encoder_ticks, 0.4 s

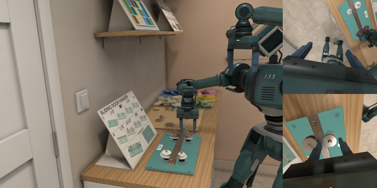R joints 75 40 -75 106 -100 97 16, 441 -150 77, 0 1 -100, -75 66 1, 55. L joints 156 26 -123 83 -35 101 -134, 389 148 434, 0 0 -100, 0 -100 0, 110. Torso joints 384. Base. Camera 1125 869 570, -38 -90 -23, -92 40 -5
2896,2500,1193,3255,911,3152,2228,55,3822,2339,645,2998,1653,3201,519,110,384,0,0,2048

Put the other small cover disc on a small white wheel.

2922,2582,1231,3281,959,3187,2175,55,3822,2338,645,2997,1654,3201,519,110,384,0,0,2048
